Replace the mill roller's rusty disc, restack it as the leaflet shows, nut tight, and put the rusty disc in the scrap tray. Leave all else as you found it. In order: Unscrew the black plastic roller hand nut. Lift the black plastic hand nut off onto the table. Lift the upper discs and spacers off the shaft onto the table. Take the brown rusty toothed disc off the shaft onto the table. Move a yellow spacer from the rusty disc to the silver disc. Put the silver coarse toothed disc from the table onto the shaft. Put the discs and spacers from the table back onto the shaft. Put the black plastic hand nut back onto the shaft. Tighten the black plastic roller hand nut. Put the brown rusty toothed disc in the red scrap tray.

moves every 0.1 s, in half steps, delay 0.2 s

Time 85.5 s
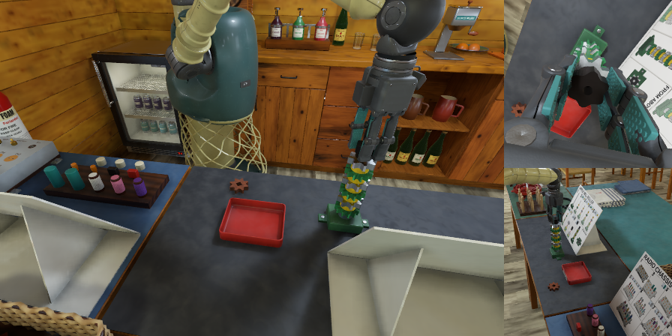C537 R562562362501600499496499400037e497477460

hold
R500500502502498502519
hold
hold
hold
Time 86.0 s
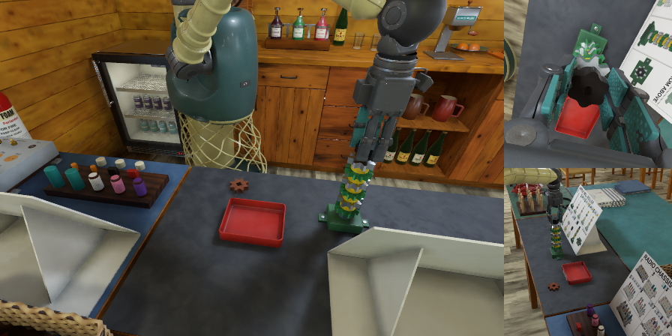C537 R562562362500600500491500400056e498478460

R500500500500492500500
R500500500500452500500
R500500502500408500500
R498500500500390498500
R498500500502386498500
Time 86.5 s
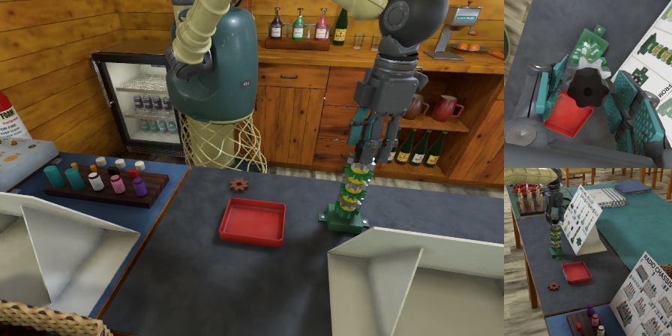C537 R562562362499600500527500404056e494478457

R500498500502384500500e452506461
R502498500500386498500
R500500502500386498500
R500500502500386500500
R500500502502386500500
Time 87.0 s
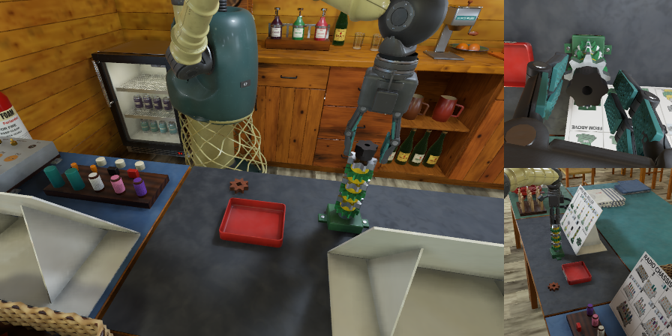C537 R562562362500600500598500480056e482478448

R500500500502386498500e458520462
R500500500500386498500
R500498500500388498500
R502498502502388500500
R500500500502390500500e471524468
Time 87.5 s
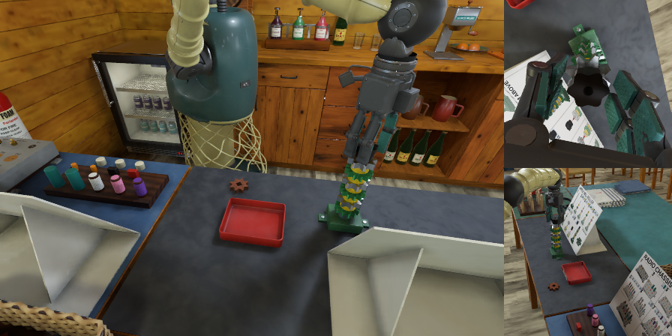C537 R562562362500600500563500577056e472483439

R500500500500390498500
R500498500500392498500
R500498502500392500500
R500500502500392500500e476528473
R500502500502392498500
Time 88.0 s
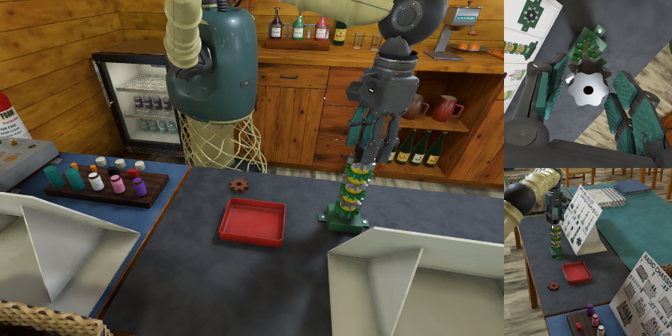C537 R562562361500600500465500594056e465489432

R498500500502392498500
R500500502500390500500
R502498502500390500500
R502498502500392498500e485528478
R500500500500396498500
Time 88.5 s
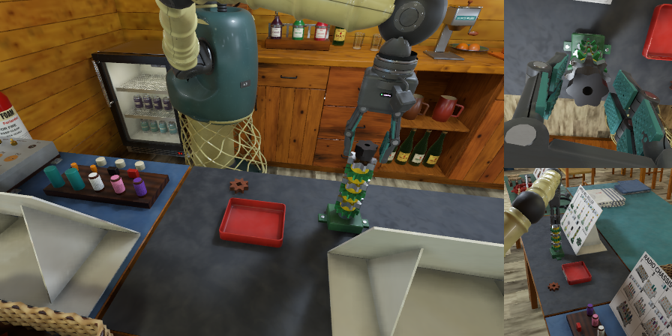C537 R562562362499600500401499517056e461496426

R498500498500414500460
R500500502500452500460
R503500504500486500460
R500500500500500500460
R500500500500502500490
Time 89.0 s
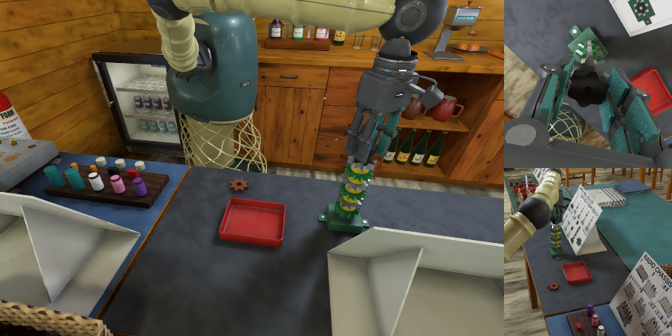C537 R561563361500600500410500457037e458500423

R500500500500500500490
R500500500500516500490
R500500502500558500500
R500500502500592500500e507484509
R500500502500606502500
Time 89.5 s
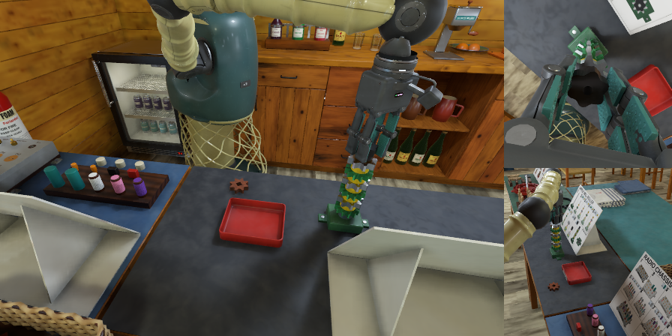C537 R561563361500600500403500476037e459499424

R500500502500608502500
R500500502500610502500
R502500502500610502500e517478520
R502500502500608502500
R502500502500610502500
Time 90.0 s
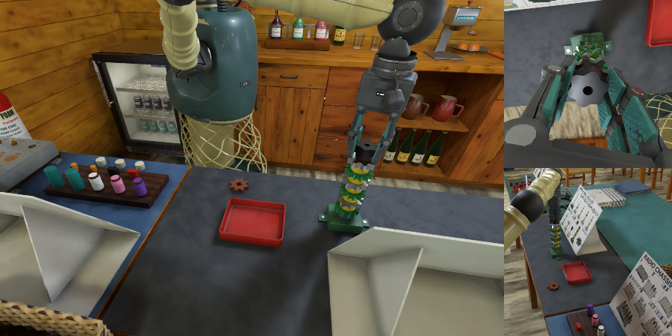C537 R561563361500600500429500570037e462492428

R502500502500610502500
R502500502500608502500e526482522
R502500502500608502500
R502500502502608502500
R502500502502610502500
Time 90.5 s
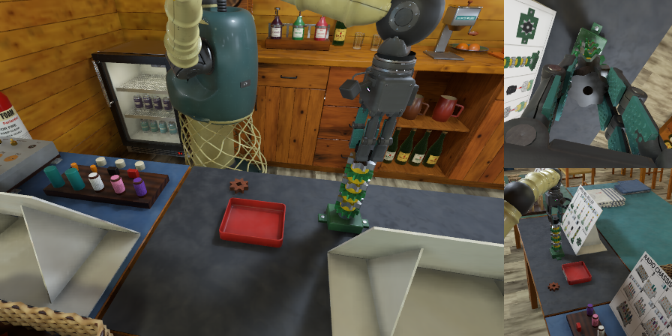C537 R561563361501600499524500597037e468486435

R502500502503614504500
R502500502502614502500e536486527
R502500502502614502500
R502500502500614502500
R502500502500614502500
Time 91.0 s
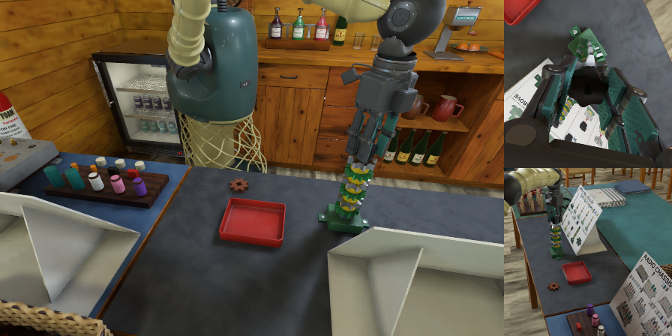C537 R561563362500600500597500525037e477480444

R502500502500614502500e539492529
R502500502500614502500
R502500502500614502500
R502500502500614502500
R502502502501616504500
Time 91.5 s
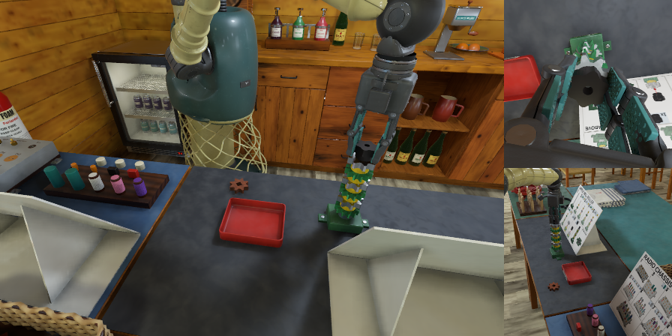C537 R562562362501600500567499426037e488477453

R502500502503614504500e545508528
R502500502502582502500
R500500502502538502500
hold
hold
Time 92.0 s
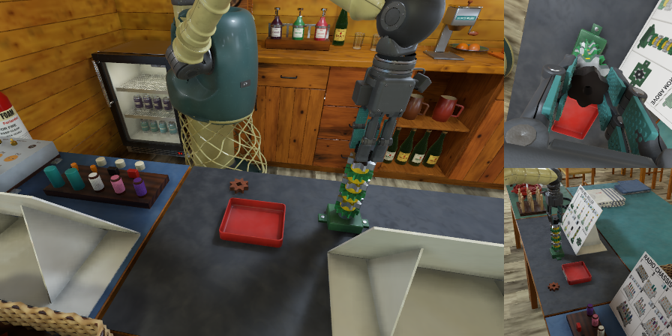C537 R562562362501600499491499400037e497478460

R502500502502498502519
hold
hold
R496502499
R496500501500488500500
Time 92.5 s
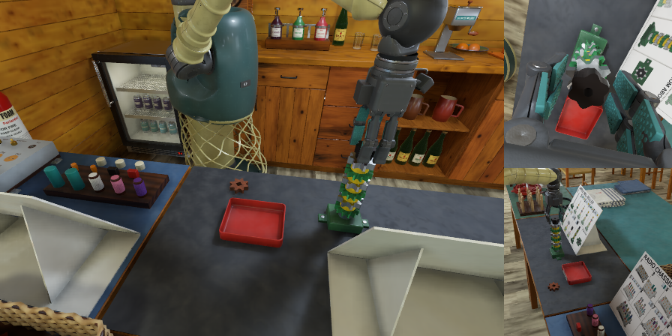C537 R562562362500600500491500400056e498478460

R498500500500446500500
R500498502500406500500
R500500500502388498500
R502500502502384498500
R502500502500386498500e454504462
